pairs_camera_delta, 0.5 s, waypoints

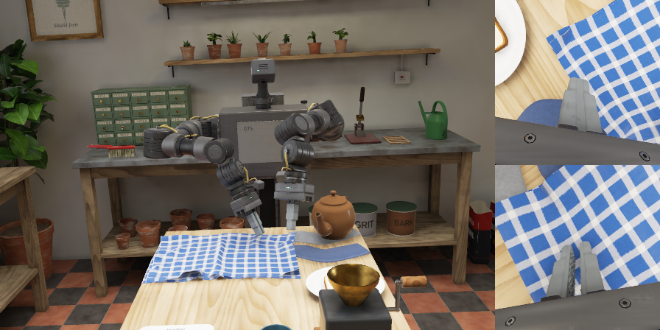R 38 210 1629, 44 90 -6, -44 15 -89, 8. L 124 173 1464, -10 99 -10, -70 0 71, 0. Camera 1501, -5 -97 -24

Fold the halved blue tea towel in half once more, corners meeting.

R: position x=-94 y=-23 z=-61 rotation rx=-0.9 ry=+24.0 rz=+10.7 grip=+26 | L: position x=-24 y=-9 z=+113 rotation rx=-6.6 ry=-14.6 rz=+0.7 grip=+30
